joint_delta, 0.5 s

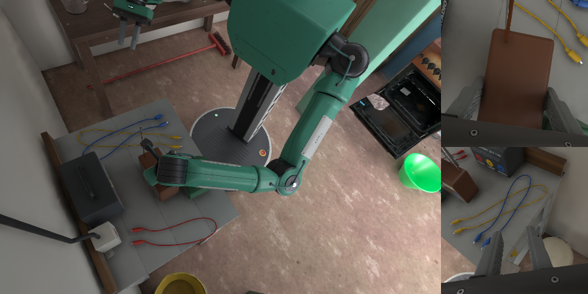R joints 3 56 21 144 -109 88 17, 442 -333 279, 64 30 -71, 42 -91 1, 30. L joints 55 13 -48 79 -111 97 -55, 636 -1 107, -12 -40 -91, -96 27 1, 75. Torso joints 690. Base. Camera 833 242 923, -44 -16 -88, -63 76 18

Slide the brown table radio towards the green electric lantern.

R499499502499500500498500 L501499498499498500501523 B500500500
